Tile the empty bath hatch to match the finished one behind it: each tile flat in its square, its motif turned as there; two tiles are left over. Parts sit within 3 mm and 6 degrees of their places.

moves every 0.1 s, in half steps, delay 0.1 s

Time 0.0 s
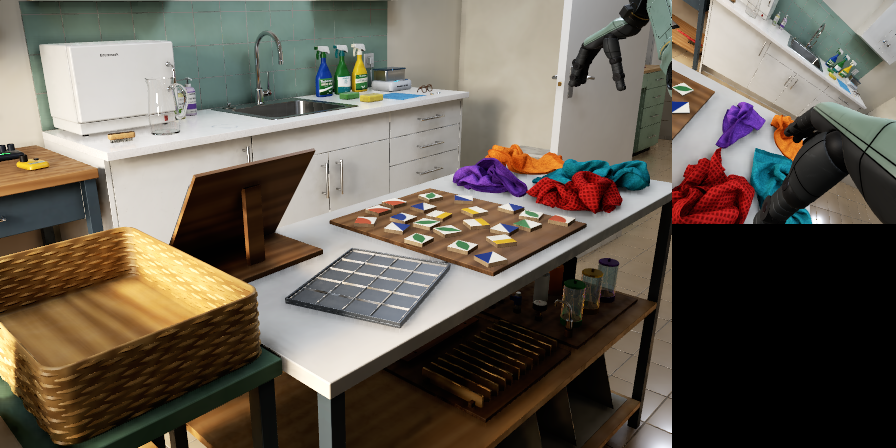C519 R668542649500600500448500586115t519487648i527625649m505626650r484626645e677529553

hold
Rm500498500
Ri497500500m500477498r500488501
Ri495500500m501448482r500451492
Ri493500499m502435455r502429465
Rm502451449r503438437
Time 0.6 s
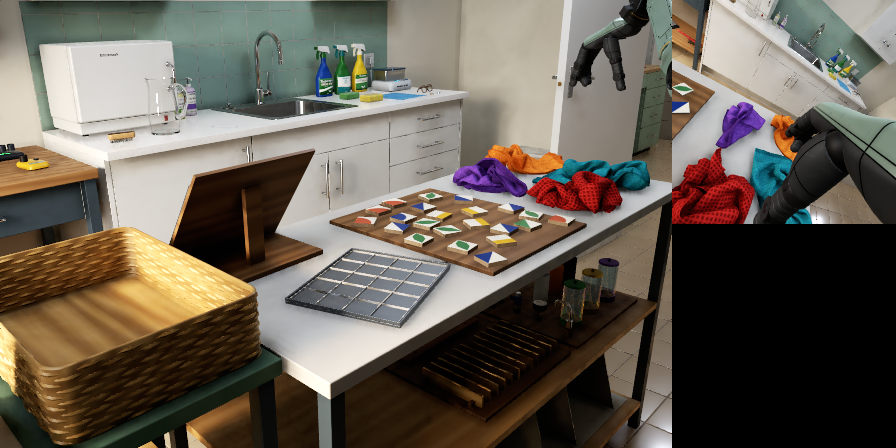C519 R668542649500600500448500586100t519487648i524625649m506588641r483594644e677529553

Rm502478463r503470443
hold
Rm501498492r500500491
Ri499500500m500500494r500500498
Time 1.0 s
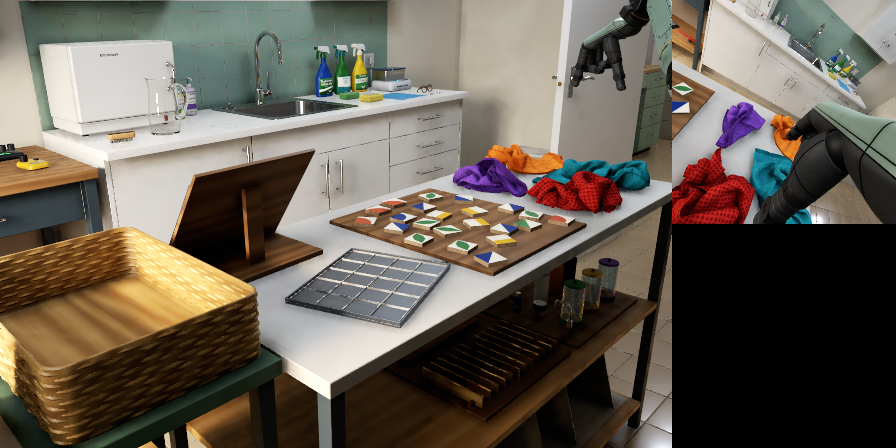C519 R668542649500600500448500586081t520487647i520621650m508553595r486548581e677529553

R490504494t500503501i500497500
R478508487t500507501i500494500
R464514478500492500500t500510501i500491500
R451520469500480500500t500511501i500491500
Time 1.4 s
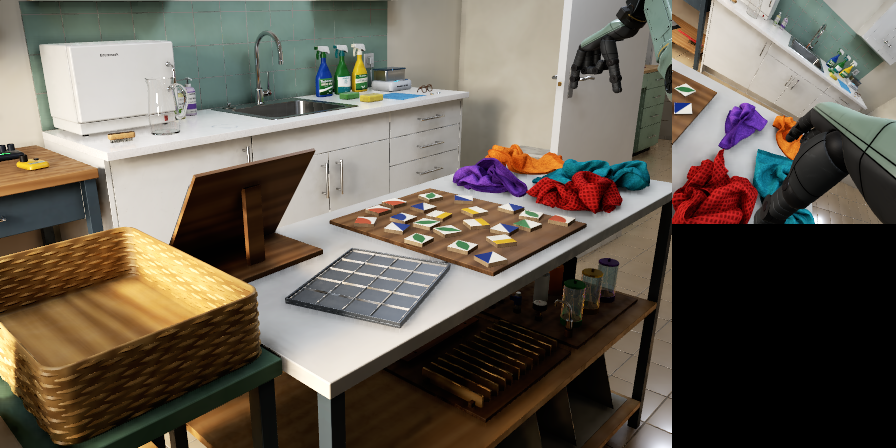C519 R664544647500600500448500585073t520492649i520615650m508553590r486548580e676531552

R444524465500470500500t500511500i500490500
R442522465500466500500t500511500i500489498
R439524464498466500500t500510500i500489492
R439524464498466500500t500508497i501489486
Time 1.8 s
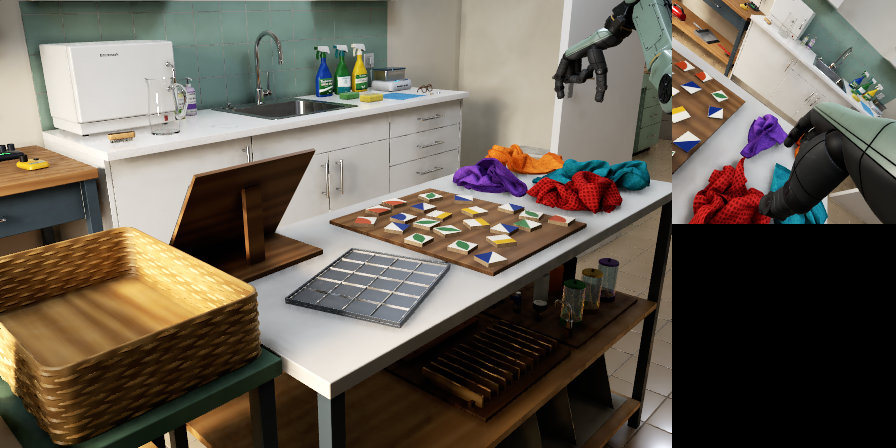C519 R652549640500600501430500571053t520506649i520602649m508553590r486548580e672535548

R441524463498466500500t500509491
R441524463500466502500t501510485i501497492
R442524465500466502500t502509486i500499498
R442524465498466500500t500510499i501492495m500500498r500500498
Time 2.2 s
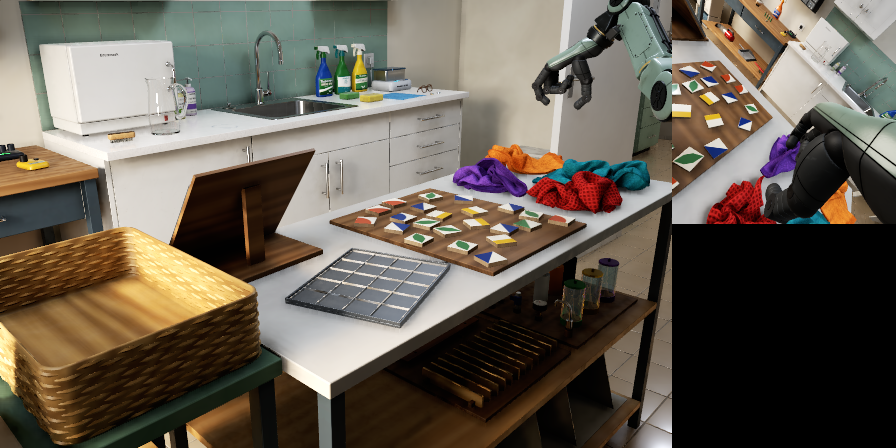C519 R638554632500600501413500550035t521518638i521593635m508553590r486548580e667538545

R439524464498466500500t499499502i500499497m500499500r500500499
R439524464498466500500t500501496i500500499
R441522463500466500500t500505494i500497501m500500499r500500499
R442522465500466500500t501514494i501488499m500500496r500500496
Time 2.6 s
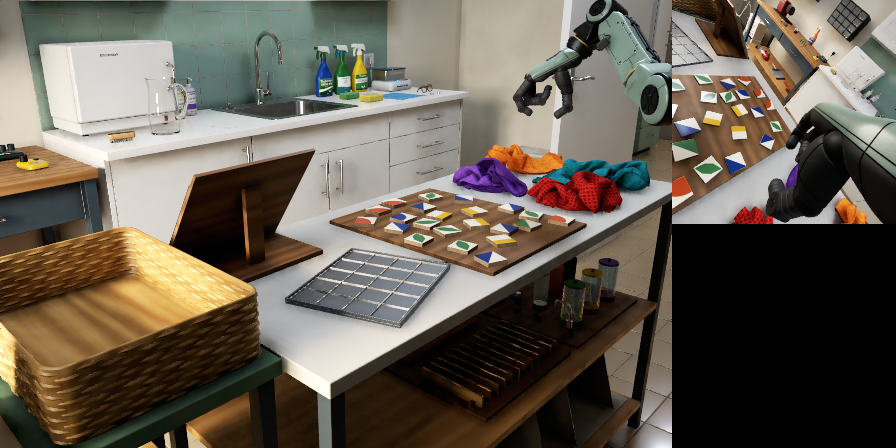C519 R625560624501600500403500525030t521522635i521590633m508552590r486548579e662539544

R441524463498466500500t500499497i500501498m500501500r500500501
R441524463499466502500t500499499i500500497m500500501r500500501
R442524465499466502500t500492498i499508499m500500503r500500503
R439524464500466500500t500495499i499504500
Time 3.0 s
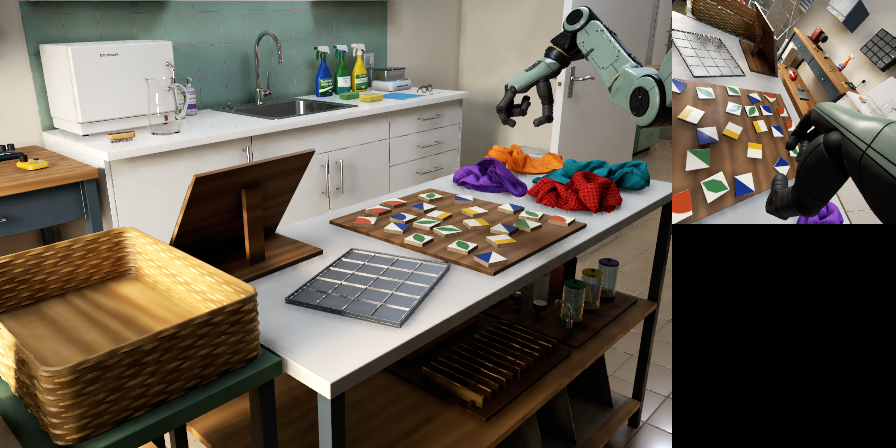C519 R611565615500600500400500498025t521526631i522587631m508553589r486548579e656540543

R442522465500468500500
R447522468500470500500
R456518474500478500500
R468512479498488500500
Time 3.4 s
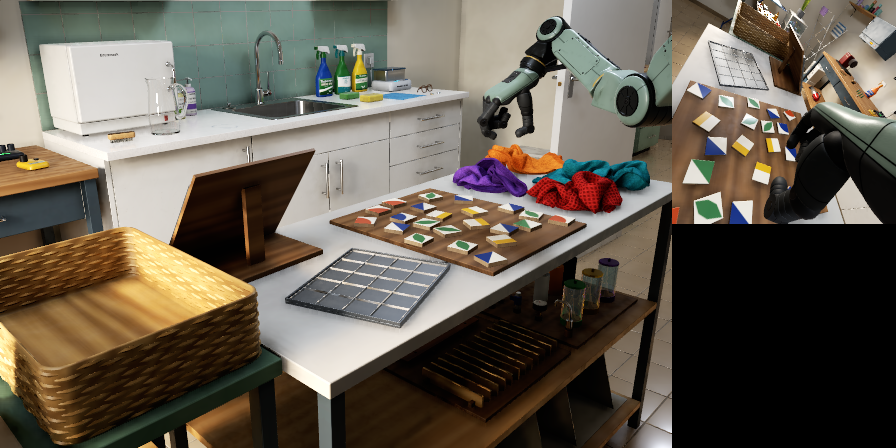C519 R599570608501600500403501474031t521522629i522591631m508552590r486548579e649539542

R480506486
hold
hold
R500500500
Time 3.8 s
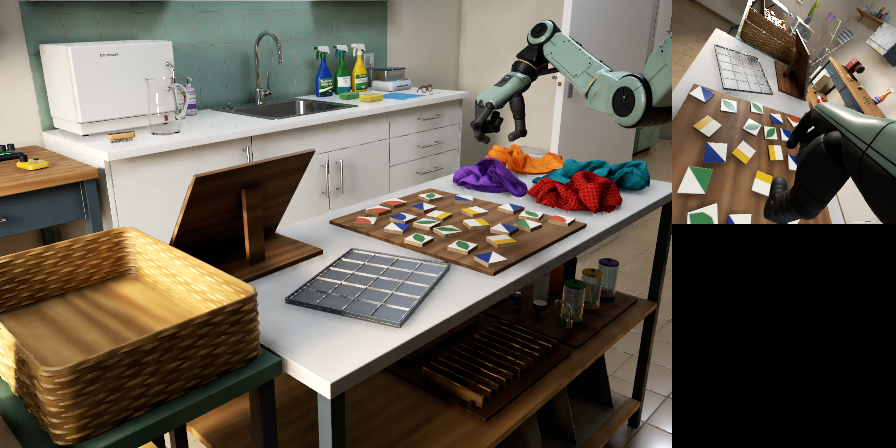C519 R595571606500600500404500471031t521522629i522591631m508552590r486548579e646539541

B505500500
B516500500
B527500500
R496506507500500500500 B530500500
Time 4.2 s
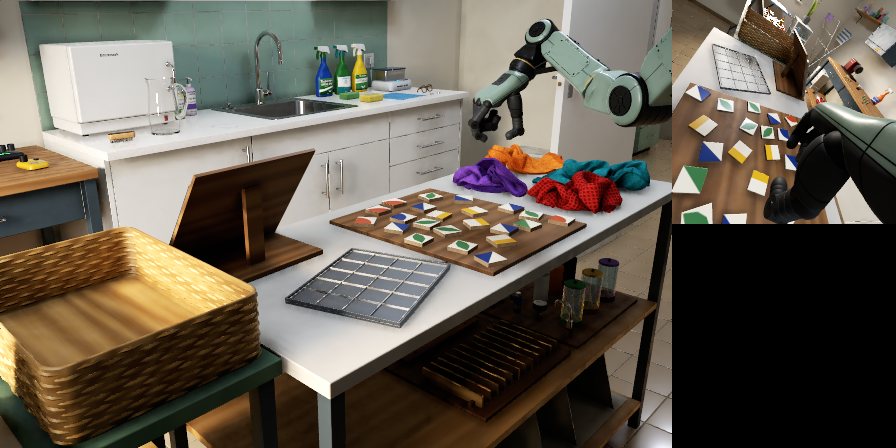C519 R594571608500600500404500471031t521522629i522591631m508552590r486548579e645539544

B523500500
B510500500
hold
hold
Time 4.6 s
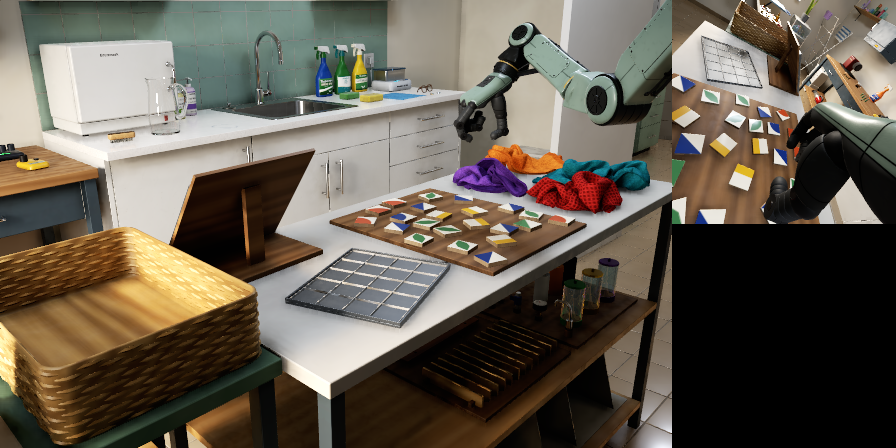C519 R588573618500600499404500471031t521522629i522591631m508552590r486548579e640539552

hold
hold
hold
hold
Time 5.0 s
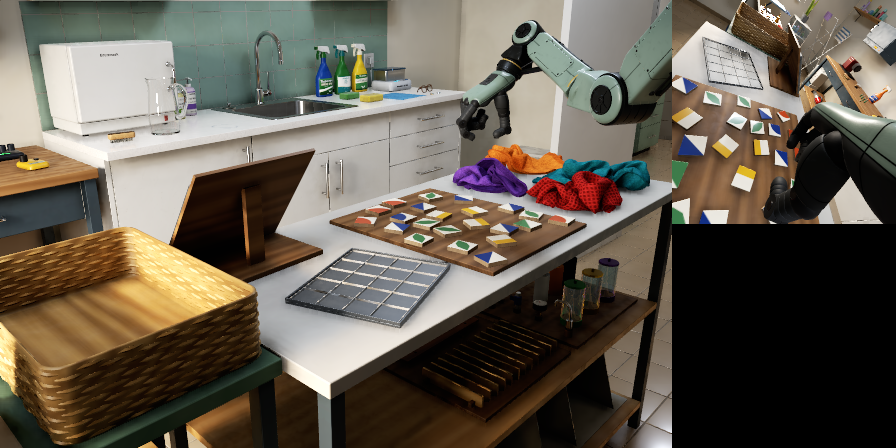C519 R589572617500600500404500471031t521522629i522591631m508552590r486548579e640540551

hold
hold
hold
R496518501
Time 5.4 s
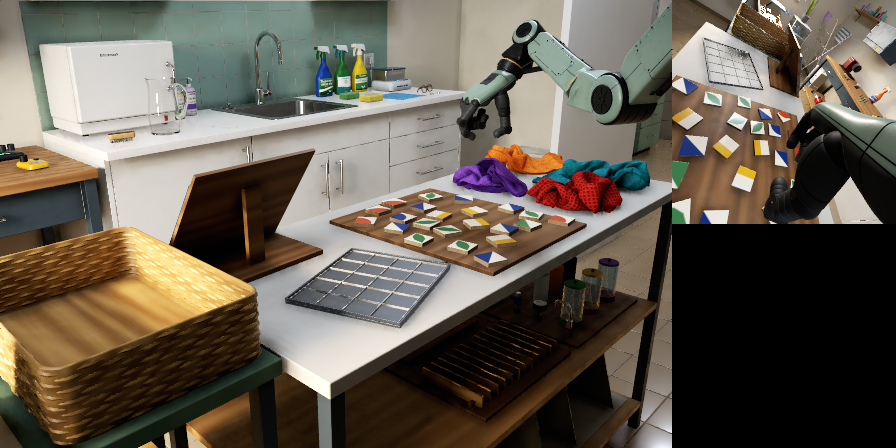C519 R589571616500600500404500471031t521522629i522591631m508552590r486548579e640539552

R497538497
R495560489500494500500
R492580485500490500500
R491592488500488500500
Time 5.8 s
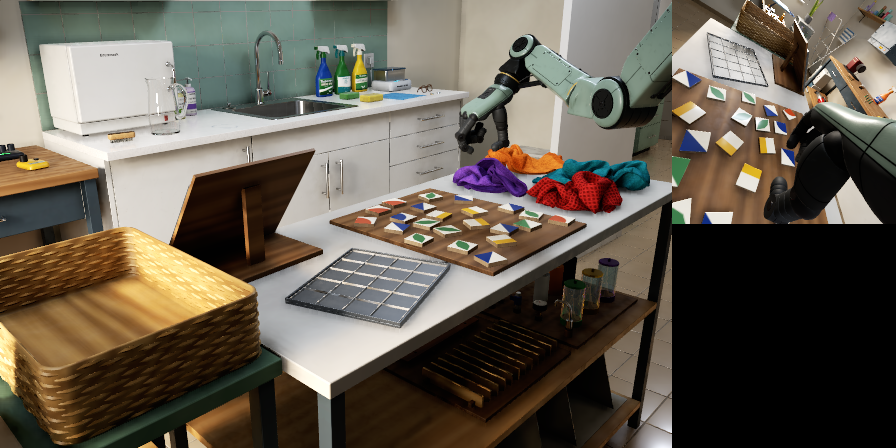C519 R588582615500600500405500468031t521522629i522591631m508552590r486548579e640541550

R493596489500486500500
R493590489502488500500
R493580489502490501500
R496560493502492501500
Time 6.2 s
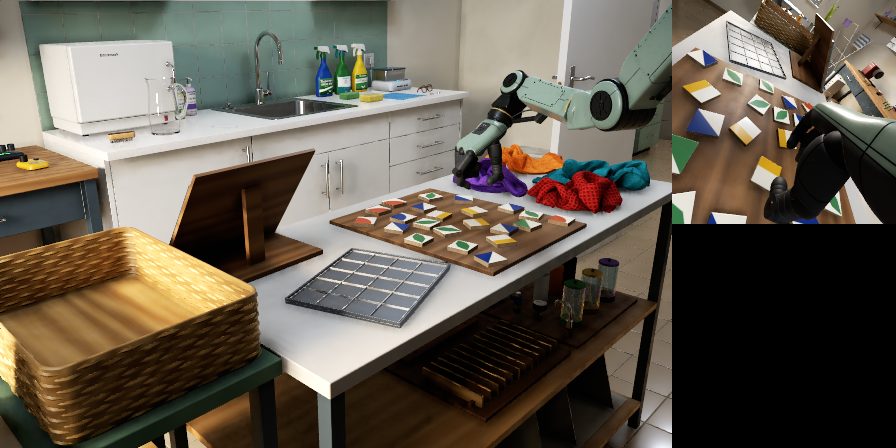C519 R586603612500600499409500459031t521522629i522591631m508552590r486548579e639542548

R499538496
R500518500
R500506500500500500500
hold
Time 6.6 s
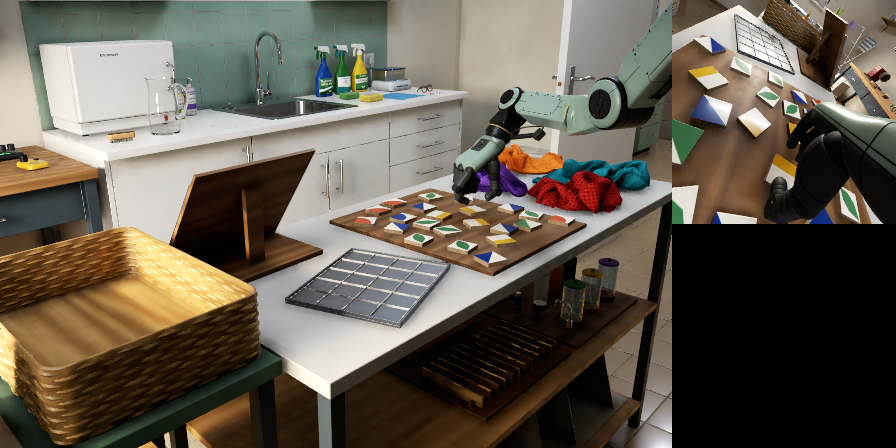C519 R586610612500600500410500457031t521522629i522591631m508552590r486548579e638541549

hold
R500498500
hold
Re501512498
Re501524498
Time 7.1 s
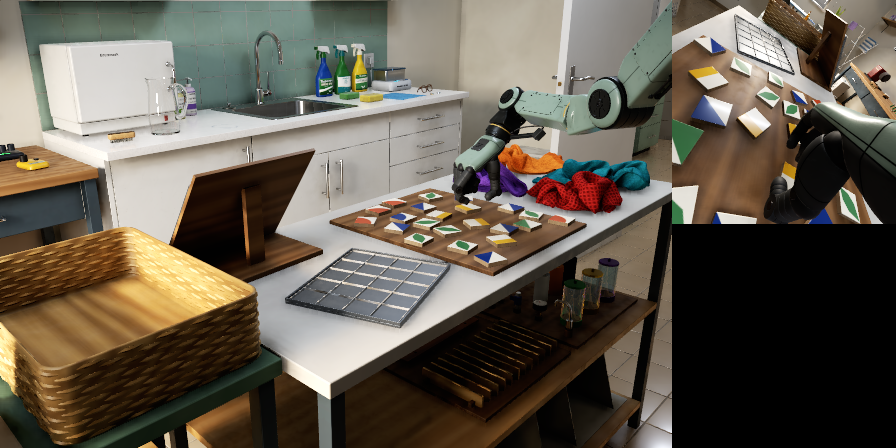C519 R586610612500600500410500457031t521522629i522591631m508552590r486548579e638541549

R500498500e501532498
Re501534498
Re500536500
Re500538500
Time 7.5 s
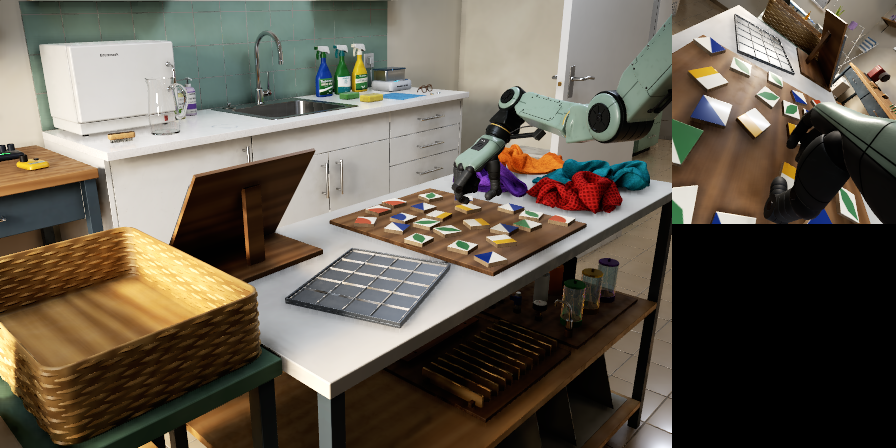C519 R586610612500600500410500457031t521522629i522591631m508552590r486548579e639548548

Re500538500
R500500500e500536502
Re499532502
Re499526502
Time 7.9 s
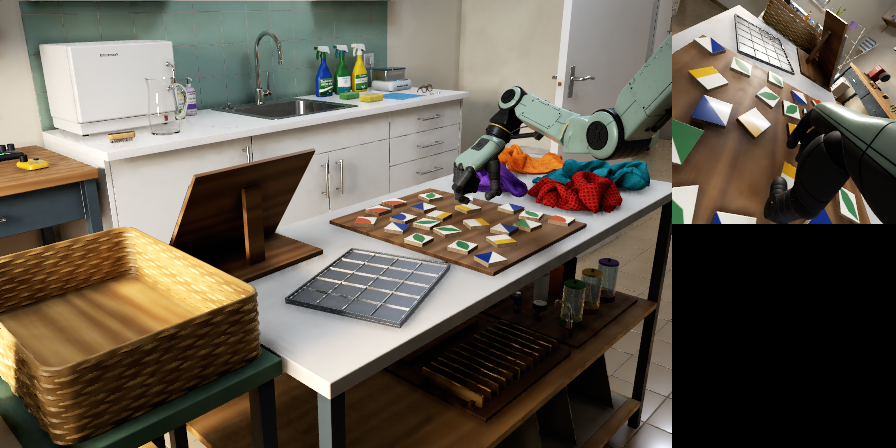C519 R586610612500600500410500457031t521522629i522591631m508552590r486548579e639556548

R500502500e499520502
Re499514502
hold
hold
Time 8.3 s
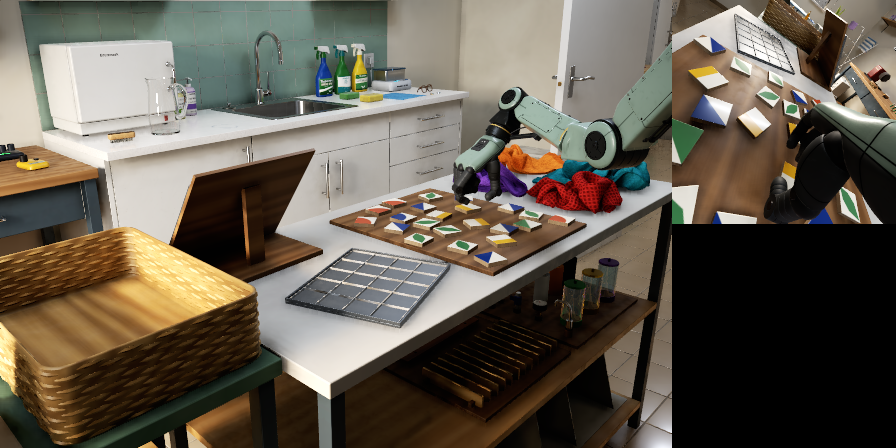C519 R586610612500600500410500457031t521522629i522591631m508552590r486548579e639561549

hold
hold
R500482500
R499466504
R492476527500496500500
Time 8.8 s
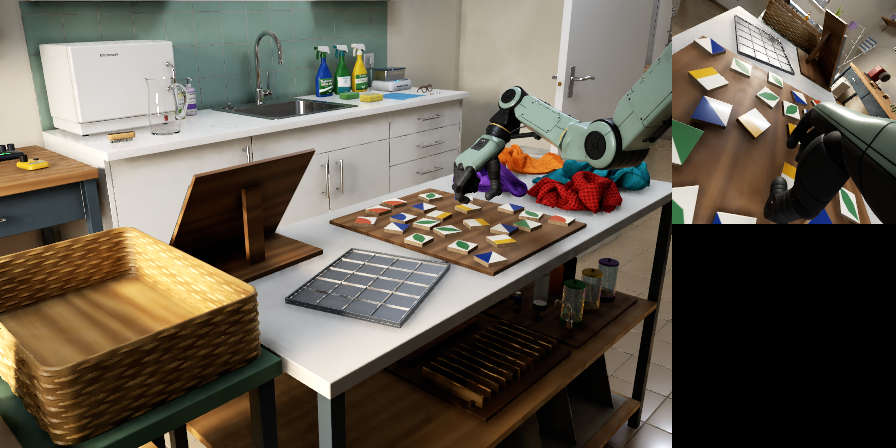C519 R586609612500600500410500457031t521522629i522591631m508552590r486548579e638561549

R485498545500490500500
R487520536500492500500
R494532516
R499522502
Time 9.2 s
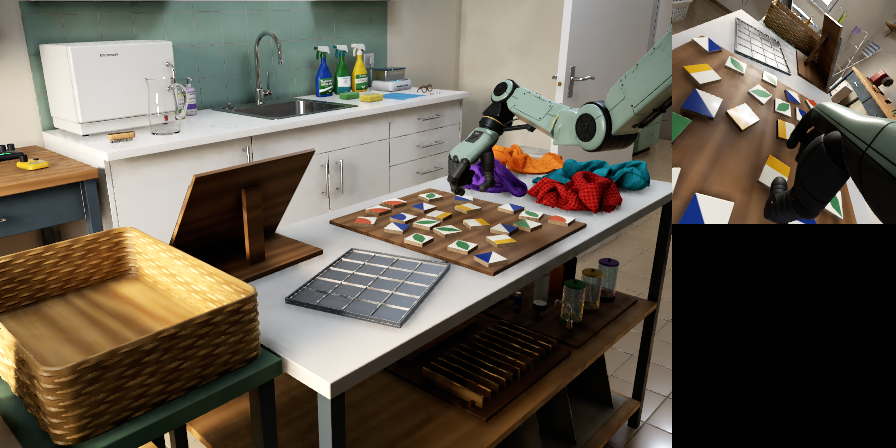C519 R583607619500600499412500453031t521522629i522591631m508552590r486548579e636553557

hold
R500500500
hold
R500504500500498500500
